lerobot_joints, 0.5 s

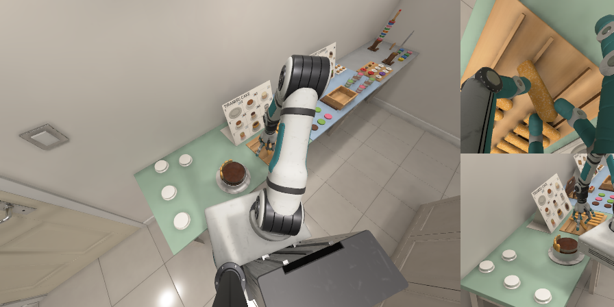R joints 27 40 113 -18 26 -15, 481 -249 80, -3 -14 -99, 100 7 -3, 40, tips 0 -26 145, 94 -30 143, 19 22 146, -19 23 146, -93 -30 143. Torso joints 756. Base. Camera 8 164 888, 51 -17 -84, -31 -95 0
{"j1.pos": 26.7, "j2.pos": 39.6, "j3.pos": 112.8, "j4.pos": -17.7, "j5.pos": 26.3, "j6.pos": -14.8, "grip.pos": 25, "thumb_x.pos": 0.0, "thumb_y.pos": -25.6, "thumb_z.pos": 145.0, "index_x.pos": 93.5, "index_y.pos": -30.1, "index_z.pos": 142.7, "middle_x.pos": 18.5, "middle_y.pos": 21.8, "middle_z.pos": 145.9, "ring_x.pos": -18.9, "ring_y.pos": 22.7, "ring_z.pos": 145.8, "little_x.pos": -92.8, "little_y.pos": -30.3, "little_z.pos": 142.8, "t1.pos": 755.5, "forward.pos": 0.0, "left.pos": 0.0, "turn_left.pos": 0.0}

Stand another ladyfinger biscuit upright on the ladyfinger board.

{"j1.pos": 25.2, "j2.pos": 34.9, "j3.pos": 134.8, "j4.pos": -5.8, "j5.pos": -23.5, "j6.pos": -4.4, "grip.pos": 23, "thumb_x.pos": 0.0, "thumb_y.pos": -25.6, "thumb_z.pos": 145.0, "index_x.pos": 93.2, "index_y.pos": -30.3, "index_z.pos": 142.5, "middle_x.pos": 15.8, "middle_y.pos": 21.3, "middle_z.pos": 145.4, "ring_x.pos": -15.9, "ring_y.pos": 21.8, "ring_z.pos": 145.0, "little_x.pos": -92.9, "little_y.pos": -30.2, "little_z.pos": 142.7, "t1.pos": 755.5, "forward.pos": 0.1, "left.pos": 0.1, "turn_left.pos": 0.0}
